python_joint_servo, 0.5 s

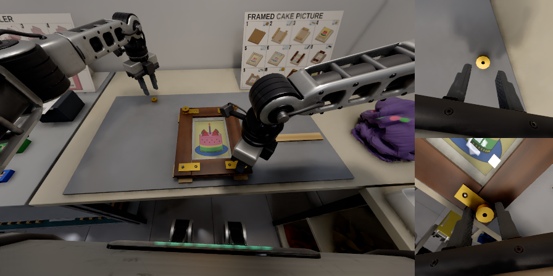R joints 102 34 -108 131 -89 75 -142, 294 -90 62, 0 1 -100, 85 -53 -1, 35. L joints 88 23 -88 39 -92 89 -104, 613 255 70, -1 0 -100, 86 -51 0, 38. Torso joints 342. Base. Head 2 53. Camera 114 3 406, 60 2 -80, 4 -100 0
right.servo_j([1.785, 0.588, -1.882, 2.293, -1.561, 1.301, -2.479])
right.gripper.move(0.035)
left.servo_j([1.532, 0.394, -1.541, 0.681, -1.602, 1.558, -1.820])
left.gripper.move(0.038)
torso.move(0.342)
base.move(0.000, 0.000, 0.000)
head.move(0.036, 0.925)

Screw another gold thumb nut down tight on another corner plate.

right.servo_j([1.783, 0.583, -1.872, 2.287, -1.555, 1.317, -2.065])
right.gripper.move(0.000)
head.move(0.035, 0.923)
